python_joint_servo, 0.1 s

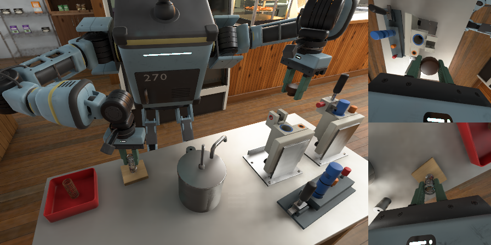R joints 110 42 -93 122 -99 86 -91, 413 -155 65, 0 0 -100, -16 -99 0, 24. L joints 155 70 -106 118 -70 101 149, 403 350 269, 0 0 -100, -98 -18 0, 40. Torso joints 400. Base. Camera 861 -51 538, -79 13 -60, 16 99 0
right.servo_j([1.926, 0.732, -1.624, 2.121, -1.720, 1.499, -1.588])
right.gripper.move(0.024)
left.servo_j([2.697, 1.225, -1.857, 2.066, -1.225, 1.755, 2.596])
left.gripper.move(0.040)
torso.move(0.400)
base.move(0.000, 0.000, 0.000)

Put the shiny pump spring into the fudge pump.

right.servo_j([1.951, 0.735, -1.600, 2.130, -1.684, 1.524, -1.586])
right.gripper.move(0.015)
left.gripper.move(0.030)
